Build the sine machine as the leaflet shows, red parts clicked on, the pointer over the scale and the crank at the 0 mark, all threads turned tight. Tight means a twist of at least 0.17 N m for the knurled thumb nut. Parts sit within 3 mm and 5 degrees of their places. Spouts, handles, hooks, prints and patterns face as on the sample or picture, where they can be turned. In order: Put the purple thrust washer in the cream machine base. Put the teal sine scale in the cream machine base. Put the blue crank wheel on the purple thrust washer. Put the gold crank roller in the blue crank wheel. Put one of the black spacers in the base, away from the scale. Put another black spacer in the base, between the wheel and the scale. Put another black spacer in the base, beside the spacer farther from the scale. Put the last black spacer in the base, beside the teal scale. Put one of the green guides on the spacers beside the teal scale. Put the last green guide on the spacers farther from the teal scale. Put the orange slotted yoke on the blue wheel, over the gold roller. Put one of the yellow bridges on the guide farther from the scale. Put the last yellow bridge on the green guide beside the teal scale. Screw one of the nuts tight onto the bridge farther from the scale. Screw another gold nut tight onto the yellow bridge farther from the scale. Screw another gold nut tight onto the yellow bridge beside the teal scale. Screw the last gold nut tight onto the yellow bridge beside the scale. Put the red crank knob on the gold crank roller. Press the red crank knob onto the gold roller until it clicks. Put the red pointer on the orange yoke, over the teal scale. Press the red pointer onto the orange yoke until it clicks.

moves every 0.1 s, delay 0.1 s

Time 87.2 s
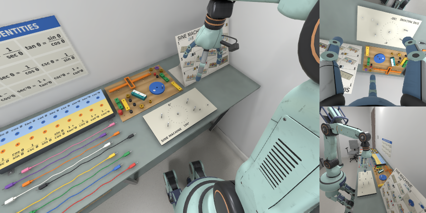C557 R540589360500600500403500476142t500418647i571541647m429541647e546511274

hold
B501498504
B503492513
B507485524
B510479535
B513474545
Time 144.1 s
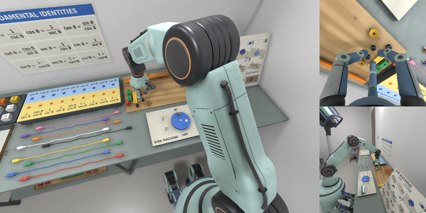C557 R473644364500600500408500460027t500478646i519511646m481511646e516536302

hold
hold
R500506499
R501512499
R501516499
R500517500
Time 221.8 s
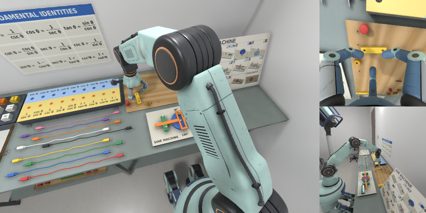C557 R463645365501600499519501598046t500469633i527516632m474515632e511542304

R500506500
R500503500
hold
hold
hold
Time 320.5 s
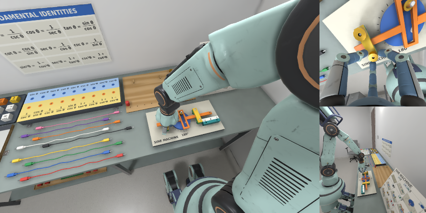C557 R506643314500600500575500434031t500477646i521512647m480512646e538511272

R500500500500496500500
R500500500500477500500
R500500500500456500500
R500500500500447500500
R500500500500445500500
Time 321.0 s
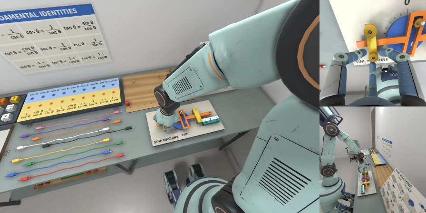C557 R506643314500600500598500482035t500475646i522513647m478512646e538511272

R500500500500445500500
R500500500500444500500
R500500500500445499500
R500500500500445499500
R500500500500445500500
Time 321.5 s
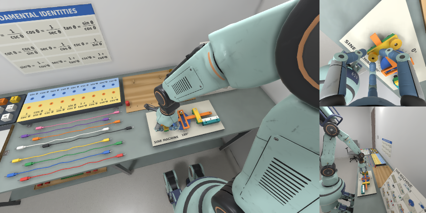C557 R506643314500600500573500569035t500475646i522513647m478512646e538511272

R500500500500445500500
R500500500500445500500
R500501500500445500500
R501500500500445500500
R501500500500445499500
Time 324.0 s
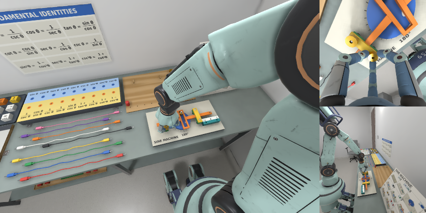C557 R506643314500600500543500410021t500481646i517510646m485509645e537511272

R500500500500505500500i488492494
R500499500500525501500t500508497i487492494m511494495
R499499500500547501500t500507497i489494495m509495496
R499499501500557500500m508495496
R500499501500560500500t500508496i486494493m509494495
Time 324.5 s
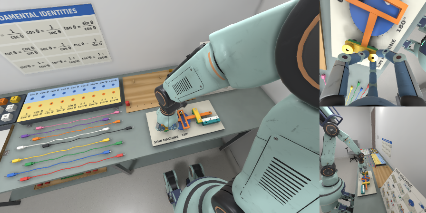C557 R506643314500600500486500401019t500482645i517508646m486509645e537511272

R500499500500560500500t500509496i484493492m510492494
R500499500500559500500t500510496i482493491m512490493
R500500500500559501500t500506497i487496494m506493496
R500499500500557501500i487497494m506492496
R500499500500540500500t500507497i486498494m505490496
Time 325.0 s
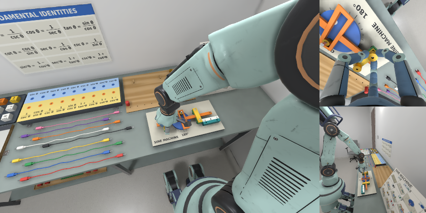C557 R506643315500600501409500458019t500482645i517506646m488511645e538511272

R500500500500520500500t500510496i484498494m506487495
R500499499500509500500t500511495i483498492m507486493
Rt500512495i481498492m507485493
Rm507484493
hold
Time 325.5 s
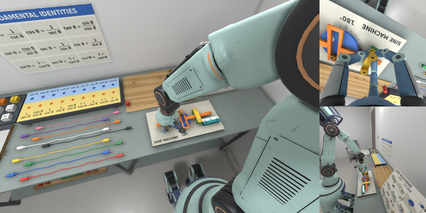C557 R506643315500600501401500486019t500481646i516506646m488511645e538511272

hold
Ri482499492m507483492
R500500500500502500500
hold
hold
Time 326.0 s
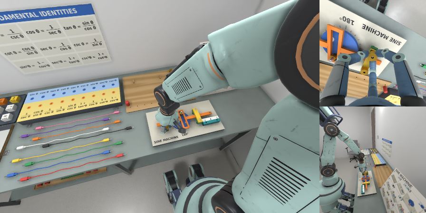C557 R506643315500600501401500487018t500482646i516507646m485505645e537511272

Ri481499492m510492494
hold
Rt500509496i485499494m508494496
Rt500503499i495499499m503498499
R500500499500502500500t500499500i501500500m499500500
Rt500497500i503501500m497501500
Rt500495500i504503500m496502500
Rt500492500i506506500m493505500
Rt500494500m494506501
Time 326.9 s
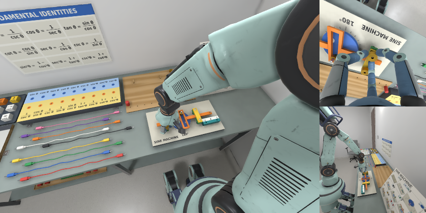C557 R506643314500600501401500488024t500479646i519508646m482506645e538511272

Ri503504500m496506501
R500500500500497500500t500501500i500501500m500503501
R500499500500482500500
R501499500500466500500
R501500500500459500500
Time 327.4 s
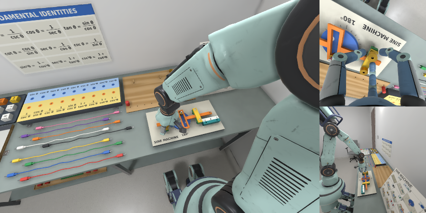C557 R506643314500600501403500477036t500474646i523513646m477513646e538511272

R500500500500461500500t500504500i496498500m504498500
R500500500500474500500t500509500
R500500500500488500500t500504500i496498500m504498500
Rt500504500i496498500m504498500
Rt500499500i496498500m504498500
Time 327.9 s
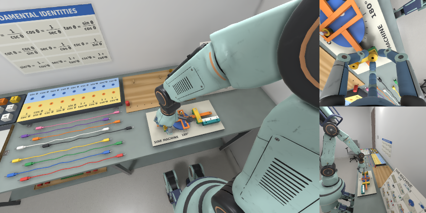C557 R506643314500600500429500429026t500481646i519511646m481511646e538511272

Ri499500500m501500500
Rt500503499i496498498m504498498
R500500500500502500500t500509496i490495494m510494494
R500500500500514500500t500513494i484491491m516491491
R500500500500528500500
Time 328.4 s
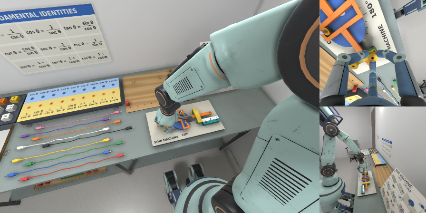C557 R506643314500600500429500430020t500481646i516509646m484509646e538511272

R500500500500534500500i485493492m514491492
R500499500500533500500i484496492m512489492
R500499500500523500500m510487493
R500499500500512500500i482499493
Rm508484493
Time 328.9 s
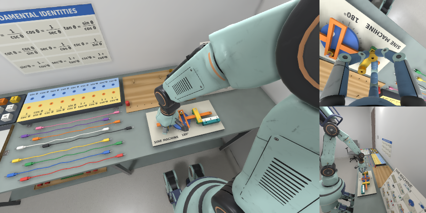C557 R506643314500600501403500475019t500483645i517505645m489513645e538511272

Ri481500492m507484493
hold
Ri481500492m506482493
hold
hold
Ri483499492m506481492
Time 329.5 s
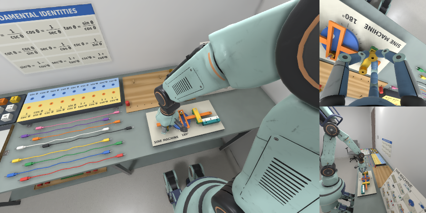C557 R506643314500600501403500478018t500483645i515507645m488512645e538511272

hold
hold
R501499500500502500500t501511495m505480492
R501499500500503500500
hold
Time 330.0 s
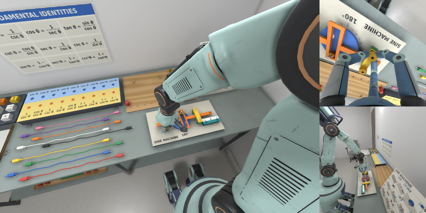C557 R506643314500600501402500478018t500482645i515508645m488511645e538511272

hold
R501499500500502500500t501509496i489497495m507488494
Rt500503499i496499499m502495499
Rt500499500i501500500m499500500
Rt500497500i502502500m497501500
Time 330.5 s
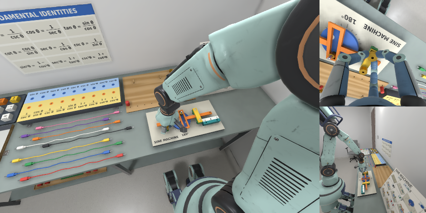C557 R506643314500600501402501480019t500482646i515508645m488512645e538511272

Rt500495500i504503500m495501500
Rt500492500i506504500m491501500
Rt500494501i506503501m490501501
Rm493500501
Rm497500501
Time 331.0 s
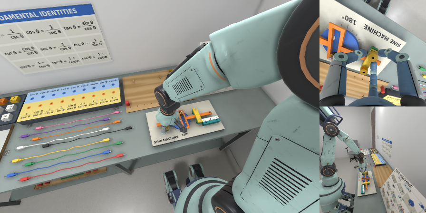C557 R506643314500600500402500481035t500474646i521512646m478514646e538511271

hold
Ri501501500
hold
R500501500
hold
R500498500
R500494500
R500490503500501501500
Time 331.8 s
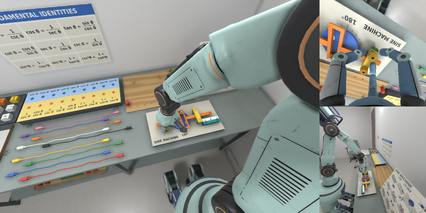C557 R506642314500600500402501481038t500473647i523513646m477514647e538511271

R502487508500503500500
R505488518500507500500t500502499i498499499m503498499
R508491528500510500500t500507498i493496498m508495497
R511495540500514499500t500502500i498499500m503498499
R514498549500517499500t500506498i492496497m508495497
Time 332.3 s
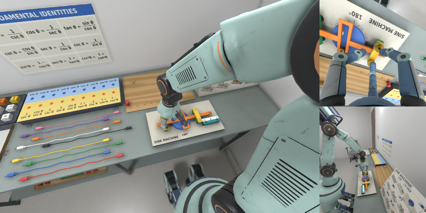C557 R508637322500600500400500490033t500475646i522512646m479512646e539510271

R515499555500518499500t500498501i502501501m497502501
R516499560501519499500t500498501m496502502
R517500561501519499500
R517500561501519499500
R517500562502519499500
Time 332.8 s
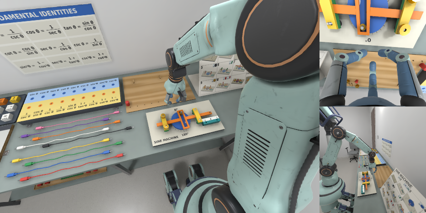C557 R516636352501600500403501524032t500476646i520512646m479512646e537518288

R517500561502519499500
R517499560502519499500
R516500562502519500500
R515500560502519500500
R516501557501519499500
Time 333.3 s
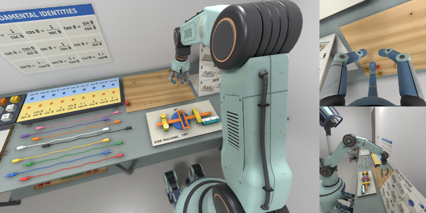C557 R525636386503600500418502557033t500475647i521512646m478513647e538534309

R514502553501518499500
R512504546502516499500
R510506536502513499500
R506509525502509500500
R503512517502506500500
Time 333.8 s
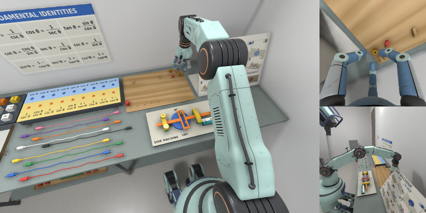C557 R533637412504600500440502580033t500475647i521512646m478513647e540560326

R502513509501503500500
R501511504
R500507502
R500503501
R500502500
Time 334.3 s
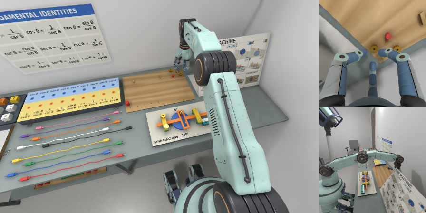C557 R534643417504600501445501583033t500475647i521512646m478513647e540570331

hold
hold
hold
R499506501
R498512502
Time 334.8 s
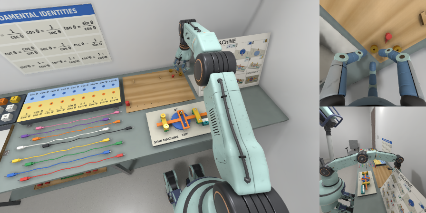C557 R534644417504600501445501583033t500475647i521512646m478513647e540570331

R499516501
R500517500
R500516500
R500514500t500505500i497498501m505497500
R500510500
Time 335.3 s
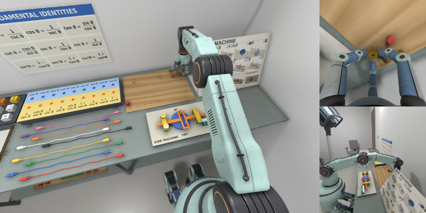C557 R533653417504600501445501583032t500476647i521512646m479512647e540574332

R500505500t500505500i496498500
R500502500500501500500t500505500i495497500m505497500
Rt500505500i495497500m505497500
Rt500505500i495497500m505497500
Rt500502499i496498498m504498498
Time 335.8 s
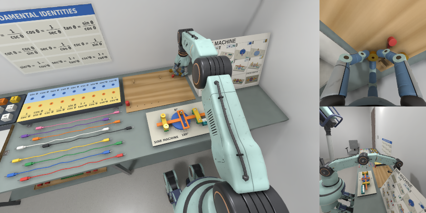C557 R533654417504600501445501584021t500482647i517509648m484509648e540575332

Rt500505497i492496495m508495495
Rt500508495i488494493m512493493
hold
Rt500508496
R500499499500499500500i489494494
R500495494500494500500
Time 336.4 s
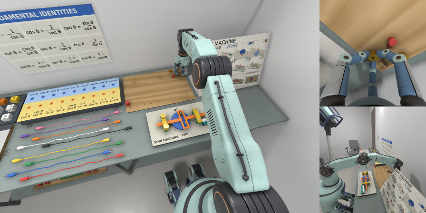C557 R533655417504600501445501584019t500483646i516509646m485508647e540574332

R501489487500489500500
R503481476500481500500
R506475465499472500500
R507472453498464500500
R508473445498458500500
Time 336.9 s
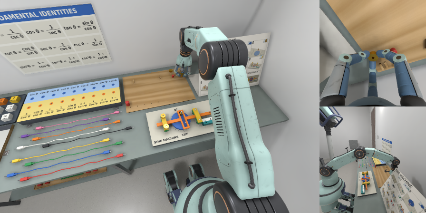C557 R535647408503600502424501565019t500483646i516509646m485508647e541555324

R509478440499456501500
R509483437499455501500
R509488436498455500500
R509493436498454499500
R509497438499454500500
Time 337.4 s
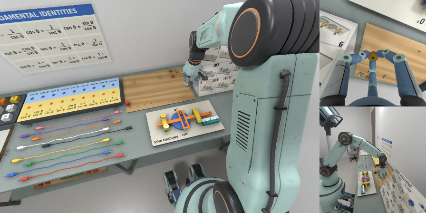C557 R539636375501600503401501488019t500483646i516509646m485508647e544526301

R508498442499456500500
R507499449499460500500
R506500458500466500500i489493495m512495494
R505501468500473500500
R503502479499481500500
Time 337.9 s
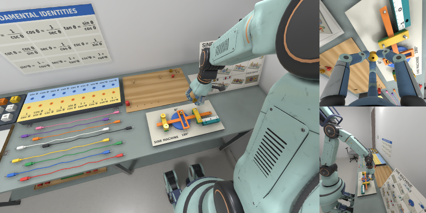C557 R544635346498600503438501422019t500483646i516509646m485508647e546513280

R501505488499489500500
R501507494500495500500
R501506498
R500504500
R500503500499500500500i487494494m510494495
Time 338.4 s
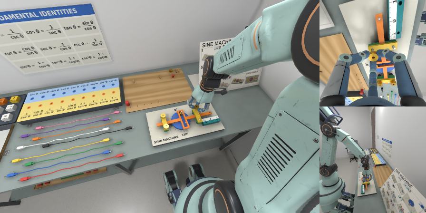C557 R545638339497600503454501411019t500483646i517508647m486509646e546512277

hold
hold
R500500500
hold
hold
R500501501
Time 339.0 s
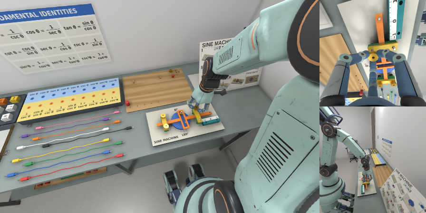C557 R545638339497600502454501411019t500483646i517509647m486509646e546512278

R501503503
R501504502
R500503501
R500503500
R500504500501500499500
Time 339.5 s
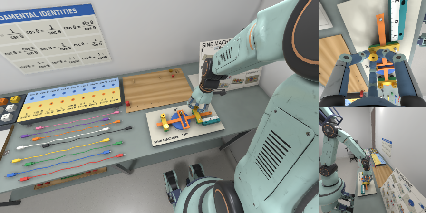C557 R545640340497600502454501411019t500483646i517509647m486509646e546513280

R500504500
R500504500500500500500
hold
Ri487495493m509494495
hold
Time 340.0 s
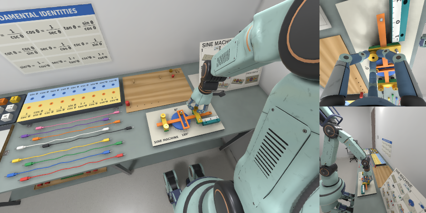C557 R545642340498600503454501411019t500483646i516509647m486509646e546514281

hold
R500501500
R500501500500504500500
R500501500500523500500
R500501500500544500500
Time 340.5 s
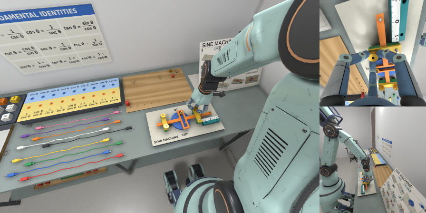C557 R545642340498600503448501414019t500483646i516509646m485509646e546514281

R500501501500554501500
R500501501500557501500
R501501501500556500500
R500501501500556500500
R500501500500556500500
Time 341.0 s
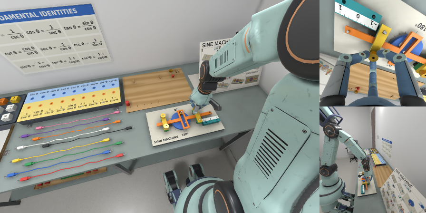C557 R545642340501600503400501509019t500484646i516509646m486509646e546514281

R501501500501557500500
R501501501501555500500
R501501501500556501500
R501501501500556501500
R501501500500556500500
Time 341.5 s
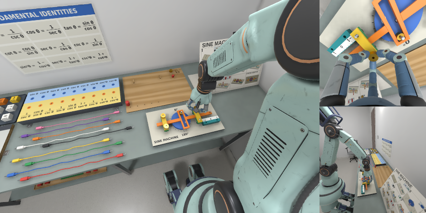C557 R546642340503600501450501586019t500484646i517509646m486509646e545514282

R501501500500556500500
R501501500501557501500
R501501500501557501500
R501501500500557500500
R500501500500555500500
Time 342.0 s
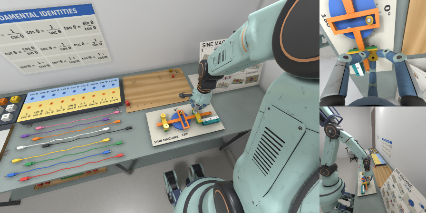C557 R545642340502600498551500586019t500483646i517508646m486508646e545514283

R500501500500555501500
R501501500500557501500
R501501500500557500500
R500500500500556500500
R500500500500556500500
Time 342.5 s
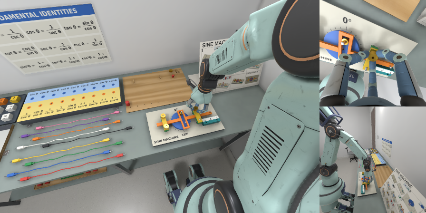C557 R545642339499600497599501488019t500483646i516508646m486508646e546514283

R500501500500557500500
R500501500501557500500
R500500500501556500500
R500501500500552501500t501506498i490497496m507496497
R500501500500537501500t500502499i497499499m502499499
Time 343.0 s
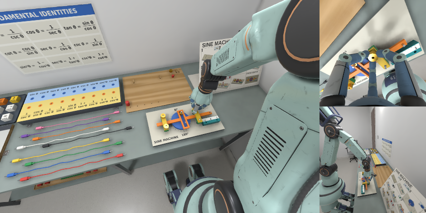C557 R545642340497600500540501408019t500483646i516509646m485508646e546514282

R500500500500520500500t500499500i501500500m499501500
R500501500500508500500t500497500i503502500m498502500
Rt500495500i504503500m496502500
Rt500494500i505504500m494503500
Ri503502500
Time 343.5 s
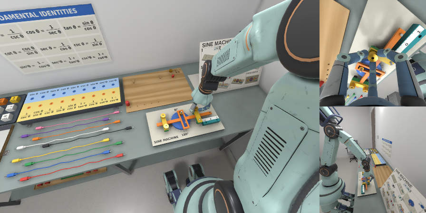C557 R545643340497600501522501402026t500479646i519510646m482510646e546514282

R500499500500495500500
R500500500500475499500
R500500501501453499500i500501501
R500500501502443499500
R500500500502442499500m500501500
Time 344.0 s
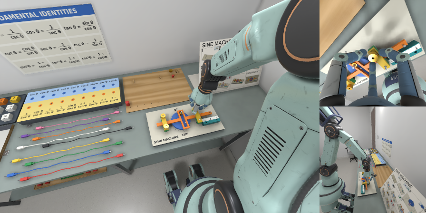C557 R545642340498600500573502431034t500475646i522513647m478512646e546514282

R500500500501441499500
R500500500501441500500
R501500500501441500500
R501500500501442499500
R500500500501441499500
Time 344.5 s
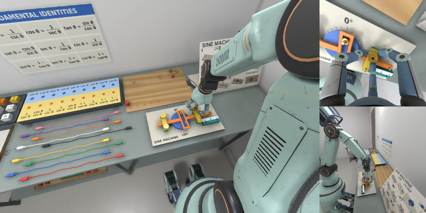C557 R545642340498600500594502535034t500475646i522513647m478513646e546514282

R500500500501441499500
R500500500501442500500
R500500500501441500500
R500500500501441499500
R500500500501441499500
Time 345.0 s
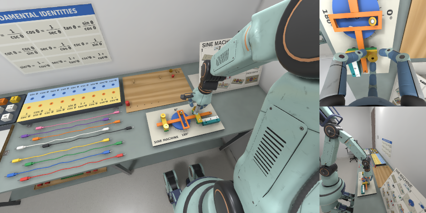C557 R545642340498600500521500598034t500475646i522513647m478513646e546514282

R500500500501442499500
R500500500500442499500
R500500500500441499500
R500501501500440499500
R500501500501441499500
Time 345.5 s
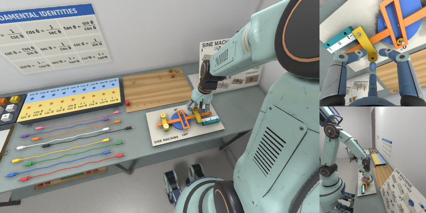C557 R545642340499600500422499563034t500475646i522513647m478513646e546514282

R500500500501441499500
R500499500500441499500
R500500500500442499500
R500500500500441499500
R500500500500441499500t500504501i495497500m503498501
